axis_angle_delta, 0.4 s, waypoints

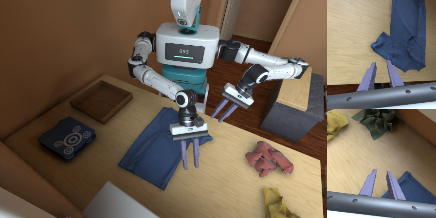R 660 119 85, 50 22 -84, 40 -92 0, 32. L 393 211 89, 20 -41 -89, -6 -91 41, 32. Base. Camera 976 87 690, -69 -16 -71, -23 97 0

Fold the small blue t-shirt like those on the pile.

right position: 1.6 -3.1 -0.6; rotation: 0.00 -0.07 -1.00 9.4; gripper: 3.7
left position: 2.4 -1.1 -0.7; rotation: 0.70 -0.07 -0.71 11.9; gripper: 3.6
base: 0.0 0.0 0.0
